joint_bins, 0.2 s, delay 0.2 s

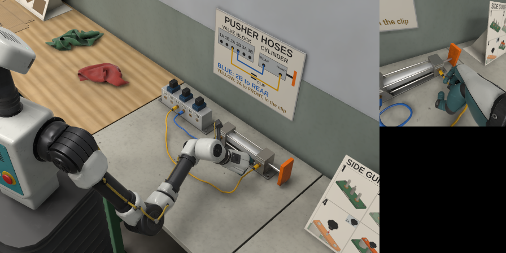R joints 9 26 93 1 -67 82, 522 -440 85, 43 22 -88, 38 -92 -5, 12, tips 17 28 106, 17 67 108, 6 43 74, -10 40 66, -21 39 59. Torso joints 439. Base. Camera -575 -873 1361, 63 37 -68, 50 -87 0

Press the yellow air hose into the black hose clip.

113 145 133 198 159 76 34 128 128 128 128 128 128 128 128 128 128 128 128 128 128 128 128 128 128 128
